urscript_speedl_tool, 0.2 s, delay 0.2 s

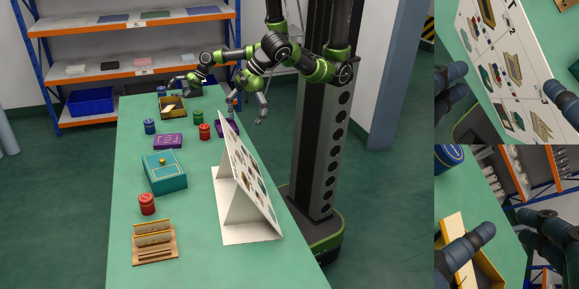R -255 702 1593, -94 31 -14, -34 -90 28, 20, tips 0 -19 145, 12 18 146, -12 18 147. L 63 532 970, -15 93 -35, -92 1 40, 72, tips 0 45 145, 12 -44 147, -12 -44 147. Base. Camera 867, -2 54 84, 100 5 0

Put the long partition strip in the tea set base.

speedl(in_tool([-0.034, -0.112, 0.040, -0.03, 0.02, 0.02]), a=5) # right
rq_move(215) # right
set_thumb([0.000, 0.000, 0.000]) # right
set_index([0.000, 0.000, 0.000]) # right
set_middle([0.000, 0.000, 0.000]) # right
speedl(in_tool([0.001, 0.001, 0.001, 0.00, 0.00, 0.00]), a=5) # left
rq_move(110) # left
set_thumb([0.000, 0.000, 0.000]) # left
set_index([0.000, 0.000, 0.000]) # left
set_middle([0.000, 0.000, 0.000]) # left
set_base([0.000, 0.000, 0.00])
